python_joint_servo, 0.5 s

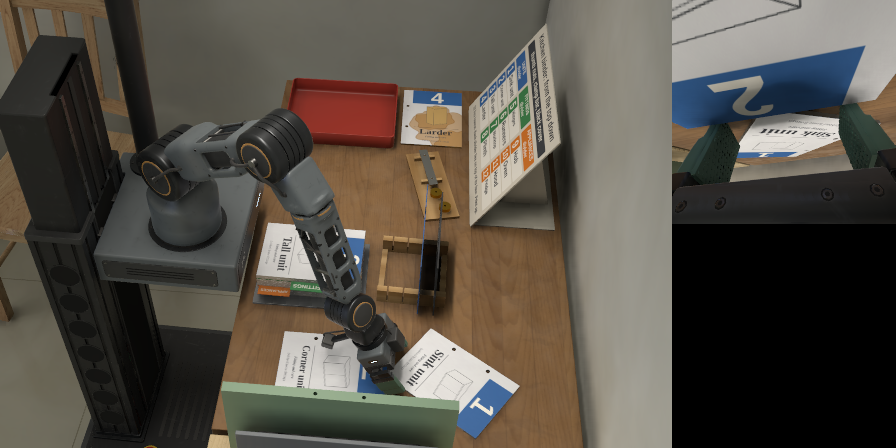R joints 32 48 110 97 15 -127, 502 -217 22, 47 1 -88, -1 100 1, 94. Torso joints 519. Base. Camera 502 -1217 1464, -8 68 -73, 99 12 0
arm.servo_j([0.556, 0.834, 1.923, 1.696, 0.266, -2.211])
arm.gripper.move(0.094)
torso.move(0.519)
base.move(0.000, 0.000, 0.000)

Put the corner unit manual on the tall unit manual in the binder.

arm.servo_j([0.707, 0.742, 2.198, 2.047, 0.364, -2.732])
